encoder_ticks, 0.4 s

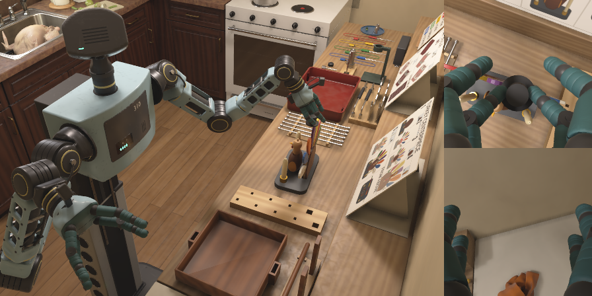R joints 11 52 46 137 -128 90 -64, 436 -450 550, 95 -19 -24, -23 -97 -13, 112, tips 19 -66 131, 19 66 131, -19 66 131, -19 -66 131. L joints 32 27 18 101 15 -104 93, 550 482 310, 55 20 -81, 35 -94 1, 50, tips 19 33 131, 19 -33 131, -19 -20 133, -19 18 133. Torso joints 831. Base. Camera 832 -795 1168, -36 70 -62, 89 45 -1
2178,2636,2576,3606,592,3067,1321,112,19,-66,131,19,66,131,-19,66,131,-19,-66,131,2407,2351,2258,3202,2224,870,3105,50,19,33,131,19,-33,131,-19,-20,133,-19,18,133,831,0,0,2048

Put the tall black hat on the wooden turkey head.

2177,2636,2574,3605,590,3065,1321,112,19,-66,131,19,66,131,-19,66,131,-19,-66,131,2242,2341,2406,3251,2316,925,2970,50,19,33,131,19,-33,131,-19,-11,131,-19,10,131,831,0,0,2048
